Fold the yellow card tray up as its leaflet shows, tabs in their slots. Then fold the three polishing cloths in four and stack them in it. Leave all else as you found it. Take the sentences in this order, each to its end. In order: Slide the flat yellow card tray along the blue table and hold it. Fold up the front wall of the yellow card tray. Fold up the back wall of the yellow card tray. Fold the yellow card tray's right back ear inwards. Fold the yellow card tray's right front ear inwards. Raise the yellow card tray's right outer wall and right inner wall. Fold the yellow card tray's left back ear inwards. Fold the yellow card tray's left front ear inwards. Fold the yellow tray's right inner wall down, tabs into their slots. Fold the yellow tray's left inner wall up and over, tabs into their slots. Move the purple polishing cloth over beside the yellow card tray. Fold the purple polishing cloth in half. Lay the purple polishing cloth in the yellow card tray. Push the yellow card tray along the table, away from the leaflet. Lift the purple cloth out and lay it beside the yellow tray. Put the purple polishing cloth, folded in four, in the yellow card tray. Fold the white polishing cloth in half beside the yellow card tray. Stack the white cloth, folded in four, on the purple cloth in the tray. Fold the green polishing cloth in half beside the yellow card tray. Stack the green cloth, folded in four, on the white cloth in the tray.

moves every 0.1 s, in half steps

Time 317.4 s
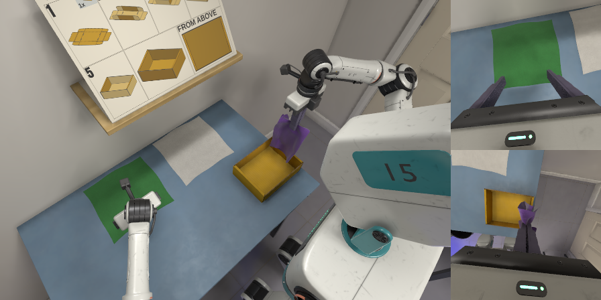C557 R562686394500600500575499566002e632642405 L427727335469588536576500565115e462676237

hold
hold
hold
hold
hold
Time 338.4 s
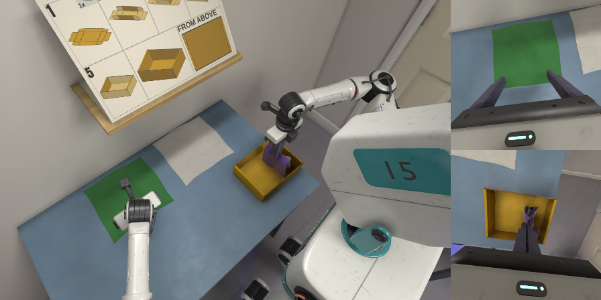C557 R551715385501600500576500565002e622651408 L427727335469588536576500565115e462676237

R491510492501500499500
R488514489503498497500
R486514486504498496500e473494499
R483516486506500497500e465494496
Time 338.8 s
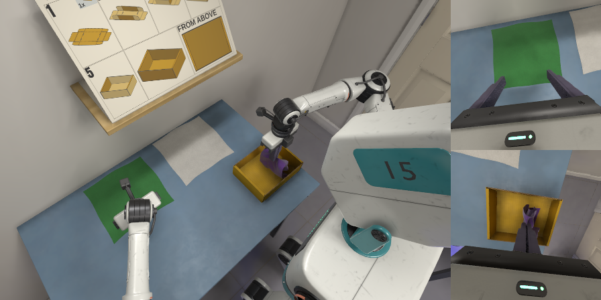C557 R548718382503600502575496566002e617651408 L427727335469588536576500565115e462676237

R481518485506500497500e465496496
R483520483504500496500
R481520485504500496500
R483522486506500494500
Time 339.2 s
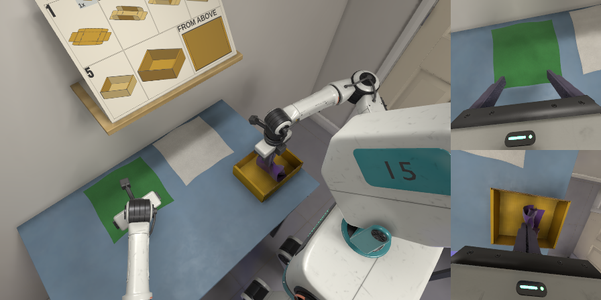C557 R544723379507600506575491566002e608650407 L427727335469588536576500565115e462676237

R484524485506500494500
R486524486506500494500
R486524486506500494500
R484524488506500494500
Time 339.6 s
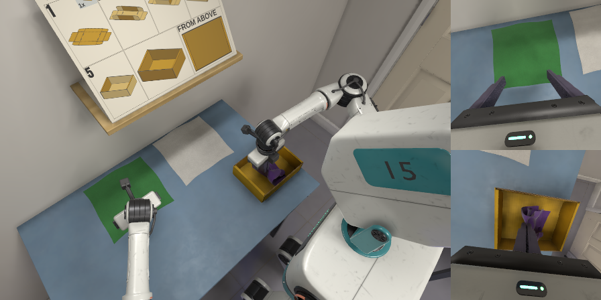C557 R540728376511599510574485565002e599652405 L427727335469588536576500565115e462676237

R486522489506500494500
R488520489506500494500
R488518489504500496500
R490516490503498497500
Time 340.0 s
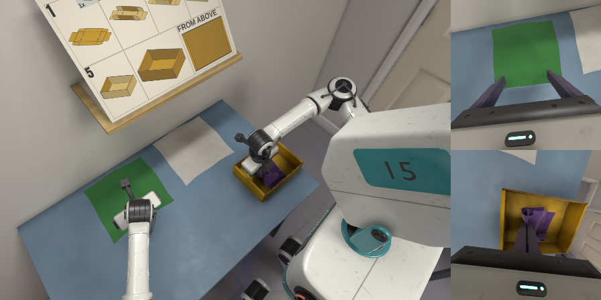C557 R538732373515598514574479564002e591653403 L427727335469588536576500565115e462676237

R491512494503500497500
R496508496
hold
R500500500
hold
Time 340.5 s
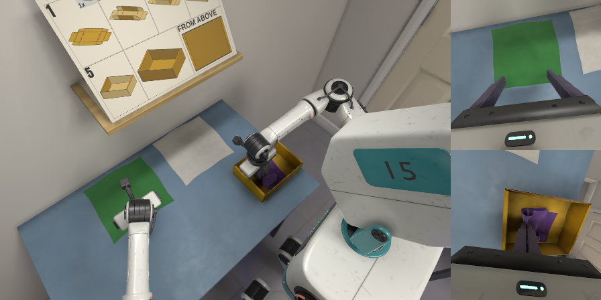C557 R537734372516598514574478564002e588654402 L427727335469588536576500565115e462676237

hold
R500504500499500501500
R501510501496500504500
R501516501492500509500
R500520500492500511500
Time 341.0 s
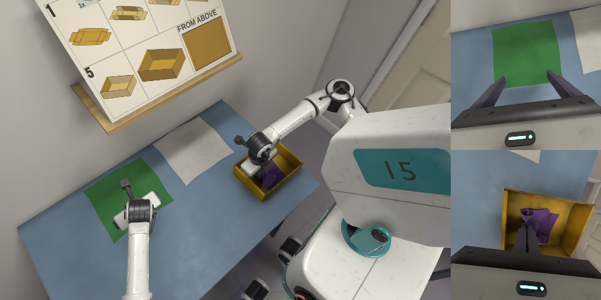C557 R537736373513599511574483565002e591656403 L427727335469588536576500565115e462676237

R500520500492500511500
R500520500490500510500
R500518500492500509500
R500516500493500507510
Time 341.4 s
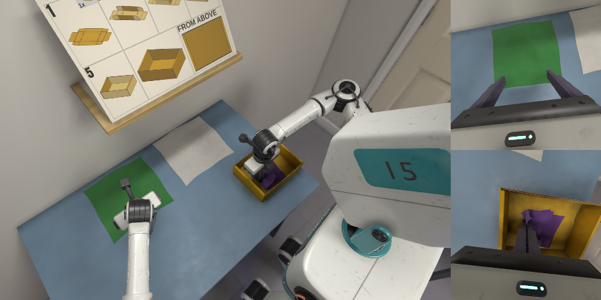C557 R537739373505600505575493566003e598658406 L427727335469588536576500565115e462676237

R501516499496500504507
R500516497496500501517
R500510497496500501500
hold
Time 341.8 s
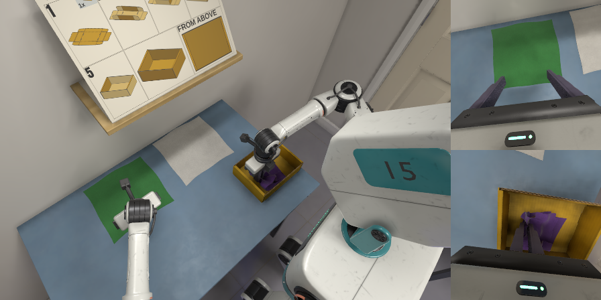C557 R537741373503600502575496566009e600660406 L427727335469588536576500565115e462676237

hold
R500500500500500500510
R501500501499500501500
R503500503497500503510
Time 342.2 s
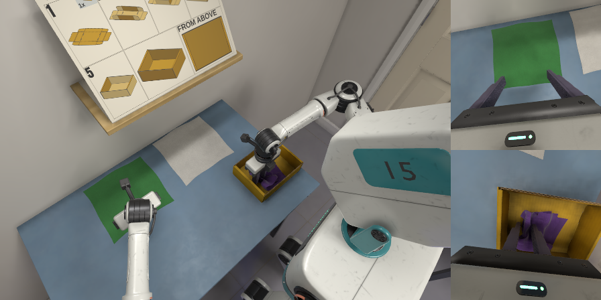C557 R537741373502600502575497566030e601660407 L427727335469588536576500565115e462676237

R503498503497500503500
R503500503497500503500
hold
R501498501
